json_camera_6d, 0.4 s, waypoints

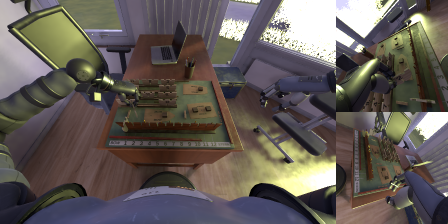R 369 -22 404, -1 58 82, -76 -54 37, 20, tips 15 29 125, 24 64 125, 6 64 125, -10 40 66, -21 39 60. L -164 -36 520, 0 58 81, -91 33 -24, 1, tips 15 -39 124, 23 -55 125, 6 -55 125, -10 -42 57, -22 -41 51. Base. Head 0 54. Camera 568, 0 -58 -82
{"right": {"position": [0.369, -0.022, 0.404], "rotation": [-0.655, 0.615, -0.438, -0.755, -0.538, 0.374], "gripper": 0.020, "thumb": [0.015, 0.029, 0.125], "index": [0.024, 0.064, 0.125], "middle": [0.006, 0.064, 0.125], "ring": [-0.010, 0.040, 0.066], "little": [-0.021, 0.039, 0.060]}, "left": {"position": [-0.164, -0.036, 0.520], "rotation": [0.413, 0.743, -0.527, -0.911, 0.335, -0.242], "gripper": 0.001, "thumb": [0.015, -0.039, 0.124], "index": [0.023, -0.055, 0.125], "middle": [0.006, -0.055, 0.125], "ring": [-0.010, -0.042, 0.057], "little": [-0.022, -0.041, 0.051]}, "base": [0.000, 0.000, 0.000], "head": [0.001, 0.950]}

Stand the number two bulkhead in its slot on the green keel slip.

{"right": {"position": [0.369, -0.022, 0.404], "rotation": [-0.655, 0.615, -0.438, -0.755, -0.538, 0.374], "gripper": 0.020, "thumb": [0.015, 0.029, 0.125], "index": [0.023, 0.065, 0.125], "middle": [0.006, 0.064, 0.126], "ring": [-0.010, 0.040, 0.066], "little": [-0.021, 0.039, 0.060]}, "left": {"position": [-0.169, -0.009, 0.501], "rotation": [0.039, 0.813, -0.581, -0.999, 0.030, -0.025], "gripper": 0.000, "thumb": [0.016, -0.050, 0.120], "index": [0.023, -0.049, 0.123], "middle": [0.006, -0.050, 0.122], "ring": [-0.010, -0.043, 0.056], "little": [-0.021, -0.041, 0.052]}, "base": [0.000, 0.000, 0.000], "head": [0.001, 0.949]}
